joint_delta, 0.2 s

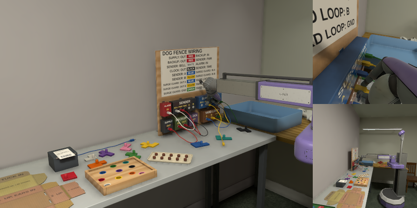R joints 19 88 274 -40 -63 111, 841 -386 169, 51 -14 -85, -32 -95 -4, 0, tips 16 38 121, 16 61 122, 7 33 72, -8 29 65, -17 31 58. Torso joints 686. Base. Camera -119 1323 626, 63 -75 -22, -77 -64 -3

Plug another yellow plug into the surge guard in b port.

R498500503498495505500t503514495i502487497m500500499r500500499l501500500 B500500500
